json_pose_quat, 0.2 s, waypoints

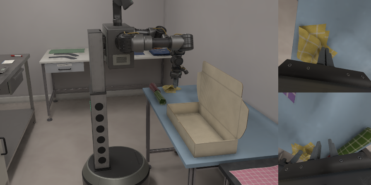R 483 -51 96, 3 10 -99, -65 -76 -9, 25. L 533 109 45, -2 -5 -100, 12 -99 4, 2. Base. Camera -221 -1989 776, 20 92 -34, 98 -21 -1
{"right": {"position": [0.483, -0.051, 0.096], "rotation": [0.050, -0.937, 0.346, 0.005], "gripper": 0.025}, "left": {"position": [0.533, 0.109, 0.045], "rotation": [0.023, 0.998, 0.059, -0.012], "gripper": 0.002}, "base": [0.000, 0.000, 0.000]}

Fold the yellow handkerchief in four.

{"right": {"position": [0.488, -0.041, 0.093], "rotation": [0.043, -0.957, 0.288, 0.001]}, "left": {"position": [0.523, 0.118, 0.048], "rotation": [0.047, 0.990, 0.133, -0.023], "gripper": 0.000}}
